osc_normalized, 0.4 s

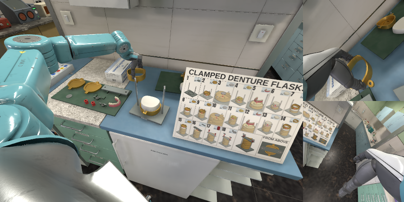R 251 -467 434, 0 0 -100, 100 1 0, 96, tips 15 -12 123, 21 106 124, 4 106 125. L 547 528 127, 0 0 -100, -92 -38 0, 86, tips 16 0 124, 23 -104 125, 6 -98 125. Base. Head 40 44. Camera 110 53 524, 55 46 -70, 64 -77 0

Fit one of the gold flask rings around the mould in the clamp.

[0.000, 0.000, 0.000, 0.000, 0.000, 0.000, -1.00, 0.000, 0.000, 0.000, 0.000, 0.000, 0.000, 0.000, 0.000, 0.000, -0.038, -0.522, 0.022, -0.001, -0.005, -0.632, -0.48, 0.000, 0.000, 0.000, 0.000, 0.000, 0.000, 0.000, 0.000, 0.000, 0.000, 0.000, 0.000, 0.000, 0.000]
